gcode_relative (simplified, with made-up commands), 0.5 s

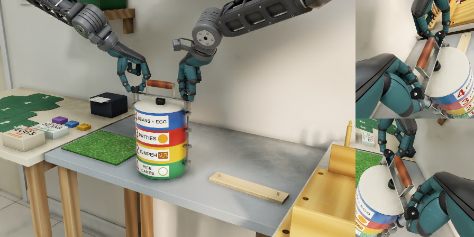R 71 -87 1009, 4 4 -100, 66 75 5, 20, tips 14 28 124, 24 64 126, 6 63 125, -10 42 56. L 61 91 1008, 4 -4 -100, -72 69 -6, 19, tips 17 -30 124, 23 -65 125, 5 -64 125, -10 -43 56. Base. Camera -814 -603 1294, 80 50 -33, 53 -85 0

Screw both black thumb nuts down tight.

T1 G91 G1 X-0.4 Y1.0 Z0.1 A-0.1 B0.0 C-57.8 S4.6
T1 M100 (thumb) 1.5 6.5 -1.7
T1 M100 (index) -0.8 -2.5 -0.5
T1 M100 (middle) 0.0 -2.4 -1.2
T2 G91 G1 X0.0 Y0.0 Z0.0 A0.0 B0.0 C0.0 S4.0
T2 M100 (thumb) -1.1 -4.0 -1.7
T2 M100 (index) -0.1 1.2 -0.9
